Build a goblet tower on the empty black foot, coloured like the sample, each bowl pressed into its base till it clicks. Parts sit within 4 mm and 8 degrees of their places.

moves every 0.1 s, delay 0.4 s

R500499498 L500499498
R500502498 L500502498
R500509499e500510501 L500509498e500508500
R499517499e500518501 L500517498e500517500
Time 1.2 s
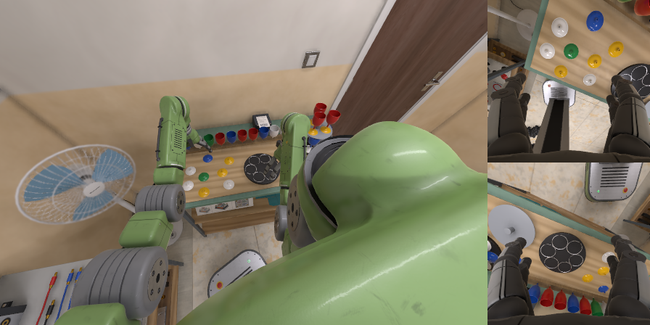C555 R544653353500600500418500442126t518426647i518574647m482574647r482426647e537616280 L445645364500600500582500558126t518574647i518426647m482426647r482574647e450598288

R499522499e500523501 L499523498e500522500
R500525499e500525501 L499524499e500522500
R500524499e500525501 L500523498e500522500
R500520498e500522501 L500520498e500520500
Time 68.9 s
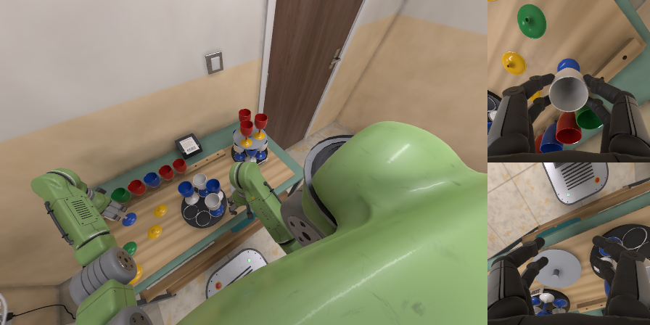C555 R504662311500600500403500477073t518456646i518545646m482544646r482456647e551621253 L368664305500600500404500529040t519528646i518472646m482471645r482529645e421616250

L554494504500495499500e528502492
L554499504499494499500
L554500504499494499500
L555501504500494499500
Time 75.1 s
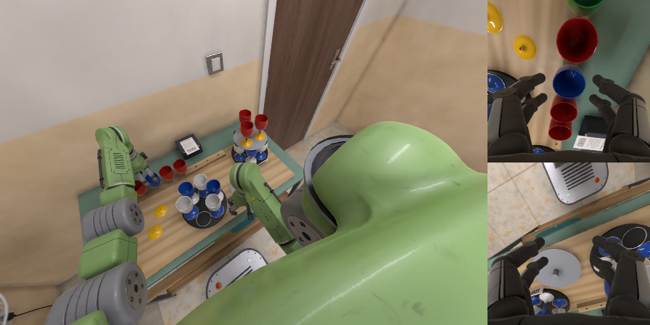C555 R504662311500600500403500477073t518456646i518545646m482544646r482456647e551622253 L390663347500600499431500573072t518544646i518456647m482456646r482544647e424601278

L501506499501500500500t500497500i500503500m500503500r500497500e500508500
L501512499t500495500i500505500m500505500r500495500
L501515498t500495500m500505500
L500512500t500495500i500505500m500505500r500495500
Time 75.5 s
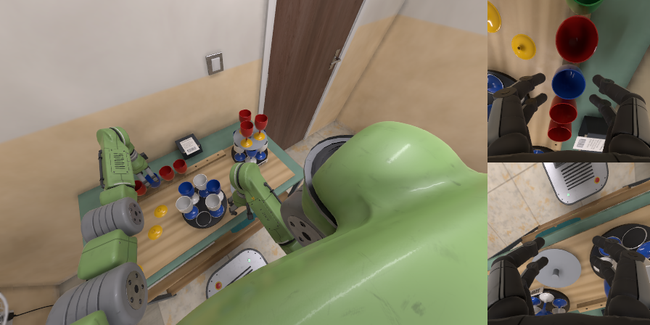C555 R503662311500600500403500477073t518456646i518545646m482544646r482456647e551622253 L390663347500600500431500573072t518544646i518456647m482456646r482544647e424600278

L500510499t500495500i500505500m500505500r500495500
L500505499t500495500i500505500m500505500r500495500
Lt500495500i500505500m500505500r500495500
Lt500495500i500505500m500505500r500495500
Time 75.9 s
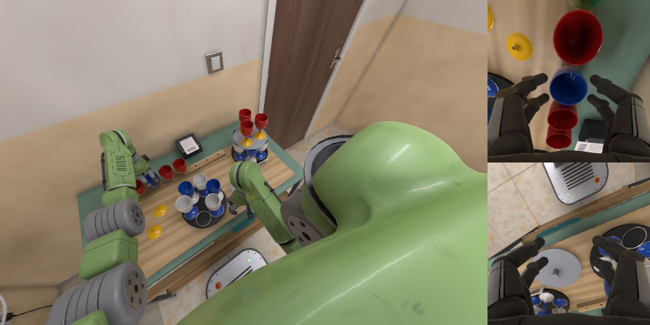C555 R503661311500600500403500477073t518456646i518545646m482544646r482456647e550621253 L390667347500600500431500573063t518539646i518460647m482460646r482540647e424601277

Lt500495500i500505500m500505500r500495500
Lt500495500i500505500m500501500r500495500
L500498499t500498499i500504499m500504499
L500491499t500493498i500512497m500513497r500488497
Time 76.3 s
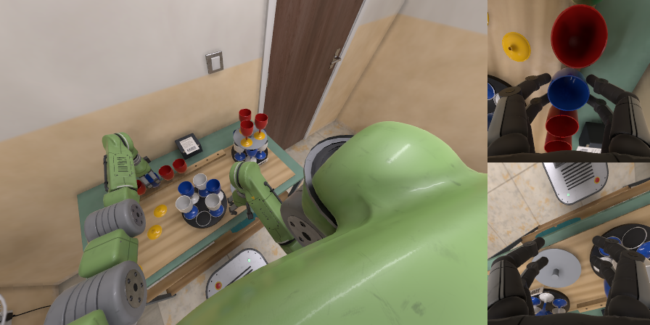C555 R503661311500600500403500477073t518456646i518545646m482544646r482456647e550621253 L390670347500600500431499573051t518533646i518466647m482466647r482534647e424602277

L501482498t500487497i500521495m500522495r500481495
L501470497t500485496i500522494m500523494r500478493
L502460495500501500500
L502459485500502500500m500519495
L503467471499504500500
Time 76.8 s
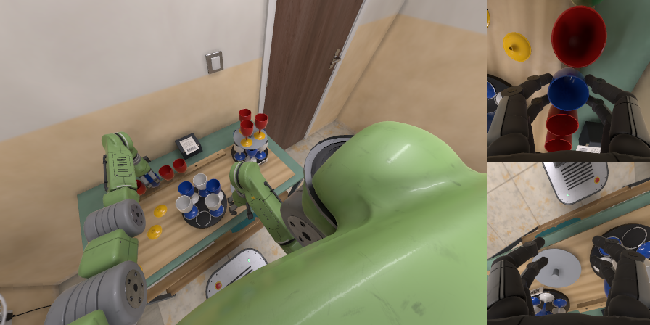C555 R503661311500600500403500477073t518456646i518545646m482544646r482456647e550621253 L390667347500600501431499573046t518531646i518469646m482468646r482531647e424601277

L499481459499506500500m500519495
L494492451499508499500
L490500447499508499500
L487504446499508500500
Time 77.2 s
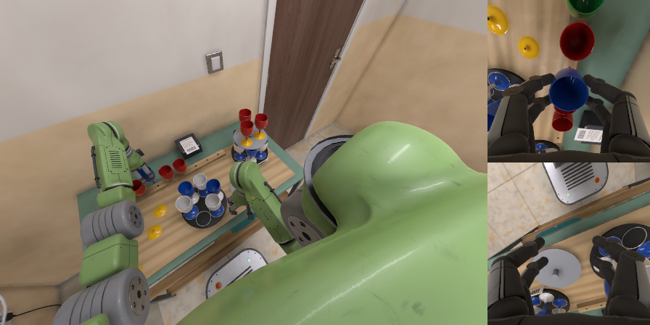C555 R503661311500600500403500477073t518456646i518545646m482544646r482456647e550621253 L391652343499600501433499574042t518529646i518471646m482470646r482530646e426601272

L486507447499508500500
L486507448499509500500
L485508449498508500500
L485508449498508500500
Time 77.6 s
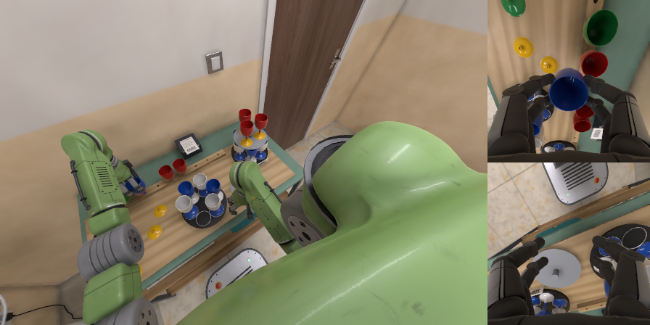C555 R503661311500600500403500477073t518456646i518545646m482544646r482456647e550621254 L388649322499600502441498581042t518529646i518471646m482470646r482529646e428607256

L484509449499508500500
L484509449499508500500
L485509448499508500500
Re500501500 L485508449499508500500e508499477
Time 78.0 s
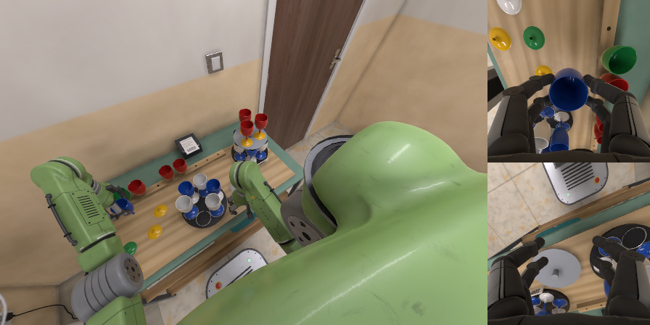C555 R503661311500600500403500477073t518456646i518545646m482544646r482456647e550621254 L382651303499600501451499587042t518529646i518471646m482470646r482529646e430610245

L485508450499508500500
L486508450499508500500
L488507453499507500500
L489505459499506500500
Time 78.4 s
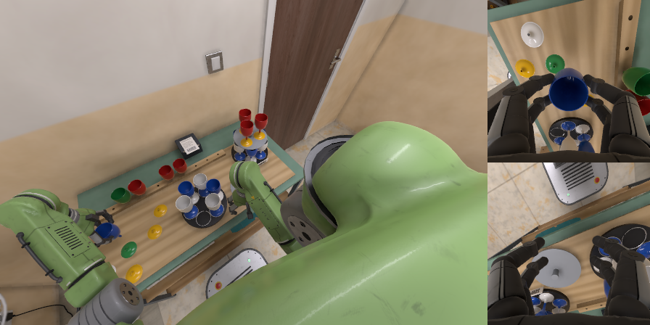C555 R503661311500600500403500477073t518456646i518545646m482544646r482456647e550621254 L375655281500600501461499592042t518529646i518471646m482470646r482529646e433612233

L493505471499505501500
L497505485
L500504495
L500503499
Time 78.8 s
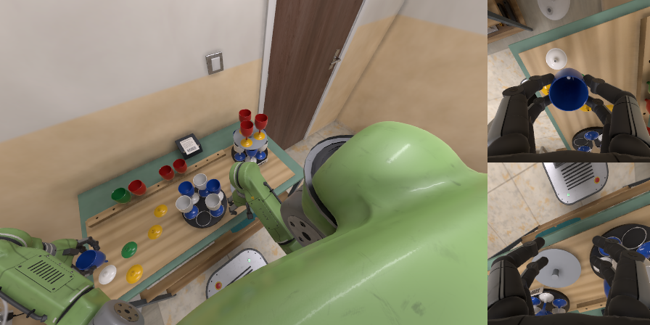C555 R503662311500600500403500477073t518456646i518545646m482544646r482456647e550622254 L368659258500600501474499596042t518529646i518471646m482470646r482529646e436613224

hold
hold
hold
hold
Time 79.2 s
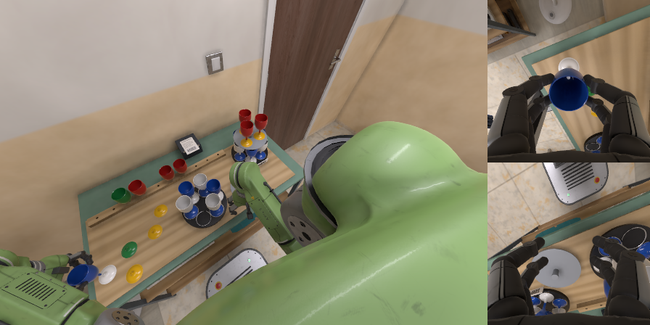C555 R503662311500600500403500477073t518456646i518545646m482544646r482456647e550622254 L367661252500600501477499597042t518529646i518471646m482470646r482530646e437613222

hold
hold
L502499500
hold
L501500500
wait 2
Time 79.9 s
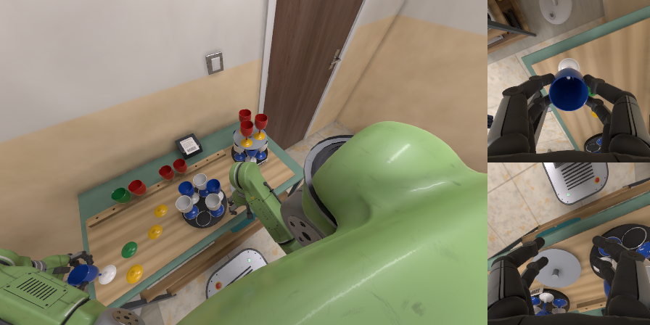C555 R503662311500600500403500477073t518456646i518545646m482544646r482456647e550622254 L367662252499600500477500597042t518529646i518471646m482470646r482530646e437614222

L500502500
L500504500500500499500
L501505500
L501504500
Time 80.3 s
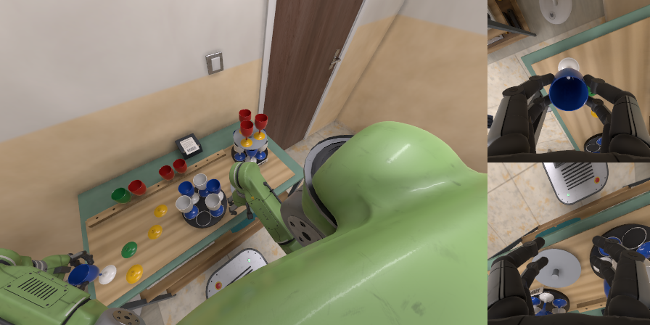C555 R503662311500600500403500477073t518456646i518545646m482544646r482456647e550622254 L367662252499600500477500597042t518529646i518471646m482470646r482530646e437614222

L501505500
L501505499
L501503499
hold
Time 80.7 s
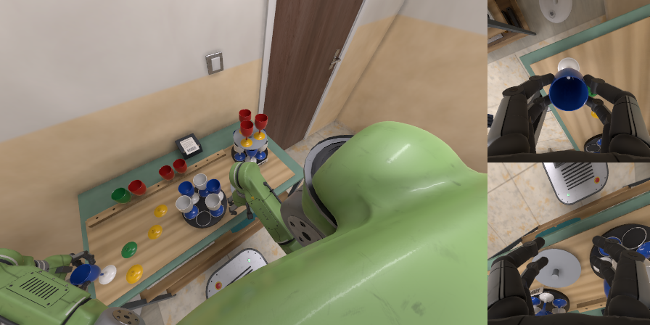C555 R503662311500600500403500477073t518456646i518545646m482544646r482456647e550622254 L367664252501600500477500597042t518529646i518471646m482470646r482530646e436614222

hold
L500506500
L500511500
L501515499
L502518499
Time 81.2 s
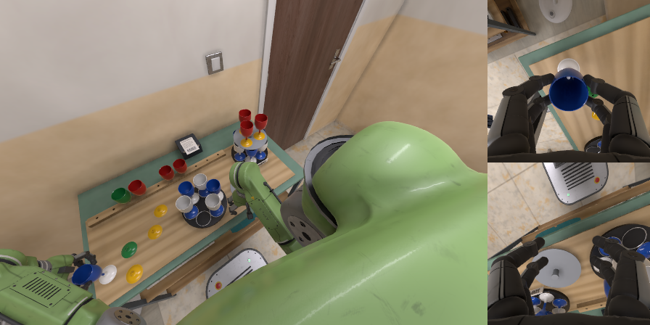C555 R503662311500600500403500477073t518456646i518545646m482544646r482456647e550622254 L367666252500600500477500597042t518528646i518471646m482470646r482529646e436615222

L502517499
hold
hold
L501508499
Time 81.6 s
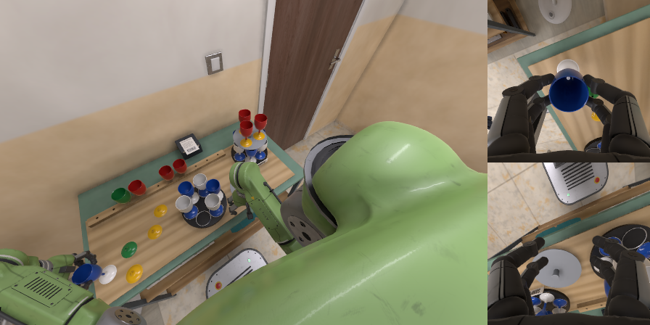C555 R503662311500600500403500477073t518456646i518545646m482544646r482456647e549622254 L365667253499600500477499597041t518528645i518471645m482471645r482529645e435616223

L501499499
L500491502
L500483507500501500500
L502476520
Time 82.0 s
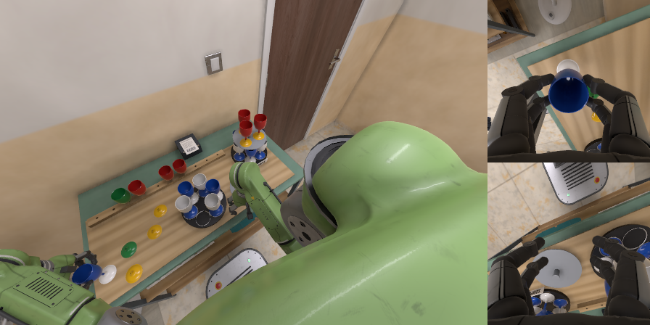C555 R503662311500600500403500477073t518456646i518545646m482544646r482456647e549622254 L365667253499600501477499597040t519528645i518471645m482471645r482529645e435616223

L507475532500501500500
L516482539500502500500
L525491541
L532497538500502500500
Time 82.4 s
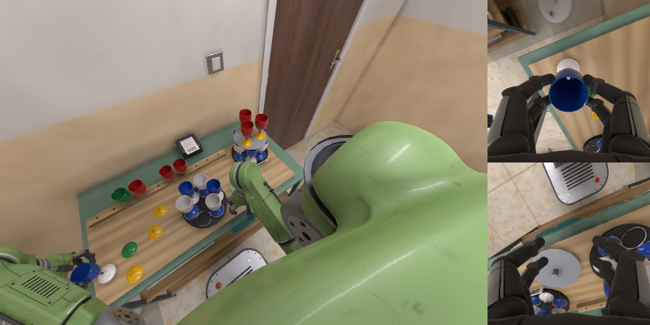C555 R504662311500600500403500477073t518456646i518545646m482544646r482456647e551622254 L367663254500600500477500597041t519528645i518471645m482471646r482529645e437614223

L538498533
L542498528501502499500
L545499524501502499500
L546499518501502500500
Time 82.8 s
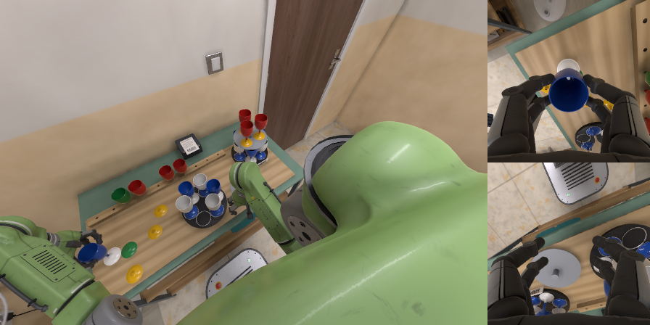C555 R503662311500600500403500477073t518456646i518545646m482544646r482456647e550622254 L374656272500600500480500598041t519528645i518471645m482471646r482529645e436611229

L548499511501502499500e519509490
L549499500500502499500e521508483
L547500488500502499500e522504475
L537500476
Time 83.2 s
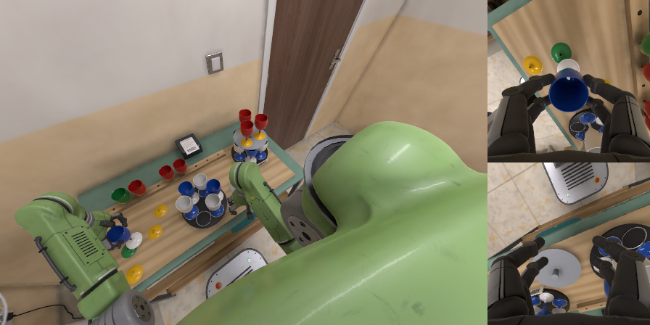C555 R503662311500600500403500477073t518456646i518545646m482544646r482456647e550622254 L390655283500600500482500598041t519528645i518471645m482471646r482529645e442612229

L526501470500501499500
L515500475
L506500485e507503489
L501501494
